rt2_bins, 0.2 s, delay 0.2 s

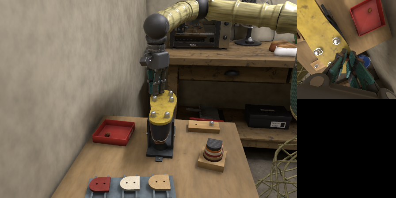R 688 49 172, 0 0 -100, 72 -69 0, 11. Camera 547 927 535, 18 -89 -41, -98 -19 -2

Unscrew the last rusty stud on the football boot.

0 128 128 128 128 128 124 200
